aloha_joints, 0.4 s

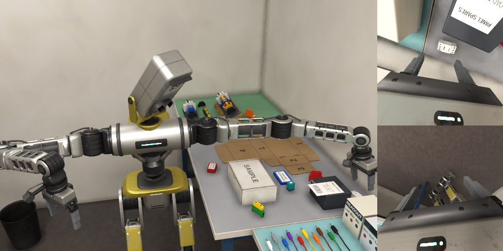R joints 105 80 -88 130 -77 100 -86, 310 -302 175, 0 0 -100, -67 -74 0, 110. L joints 81 88 -80 31 85 -79 42, 230 814 103, 5 20 -98, -99 -14 -8, 74. Torso joints 404. Base. Camera 1188 0 896, -89 12 -44, 15 99 -4
[1.414, 1.536, -1.404, 0.538, 1.492, -1.371, 0.724, 0.67, 1.825, 1.393, -1.538, 2.275, -1.351, 1.753, -1.498, 1.00, 0.404, 0.000, 0.000, 0.000]

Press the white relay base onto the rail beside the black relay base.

[1.328, 1.551, -1.452, 0.550, 1.613, -1.308, 0.726, 0.72, 1.825, 1.391, -1.538, 2.276, -1.351, 1.754, -1.496, 1.00, 0.404, 0.000, 0.000, 0.000]
